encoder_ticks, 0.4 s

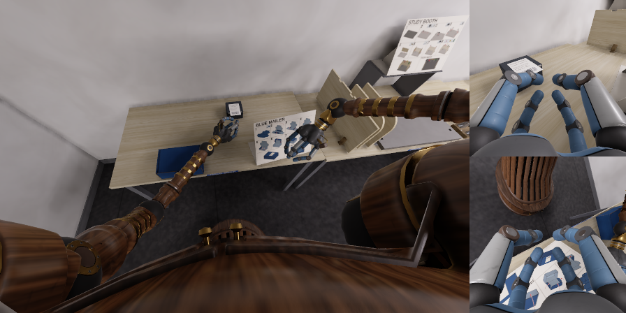R joints 75 96 -126 109 -50 58 159, 455 -360 206, -27 55 -79, 88 47 2, 35, tips 0 -27 178, 27 -1 179, 0 27 179, -27 0 179. L joints 34 23 -76 77 72 -5 84, 798 -110 104, 74 -65 -18, -38 -62 69, 32, tips 0 26 179, 25 0 178, 0 -25 178, -25 0 179. Torso joints 453. Base. Camera 102 -13 900, 49 -7 -87, -15 -99 0
2900,3145,617,3287,1481,2710,3853,35,0,-27,178,27,-1,179,0,27,179,-27,0,179,2434,2310,1189,2920,2867,1991,3006,32,0,26,179,25,0,178,0,-25,178,-25,0,179,453,0,0,2048

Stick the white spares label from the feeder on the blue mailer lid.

2900,3146,618,3287,1482,2710,3853,34,0,-28,179,28,-1,179,0,27,179,-27,0,179,2223,2381,1278,2749,2857,2136,3172,32,0,26,180,26,0,178,0,-26,178,-25,0,179,452,0,0,2048
